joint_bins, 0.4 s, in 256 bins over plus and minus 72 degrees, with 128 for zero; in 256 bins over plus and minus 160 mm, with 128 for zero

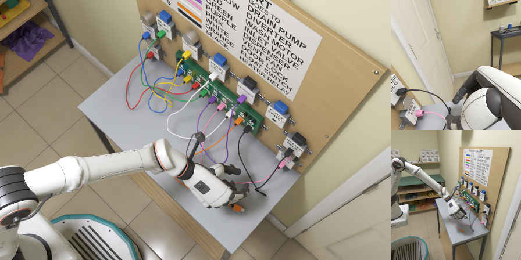R joints 15 23 110 107 -44 9, 692 -316 148, 68 -20 -70, -31 -95 -3, 15, tips 22 40 177, 21 92 178, 9 61 105, -14 57 94, -30 55 85. Torso joints 493. Base. Camera 362 -459 1368, 27 27 -92, 69 -72 -1

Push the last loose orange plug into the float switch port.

121 130 128 153 100 147 28 128 128 128 128 128 128 128 128 128 128 128 128 128 128 128 128 128 128 128
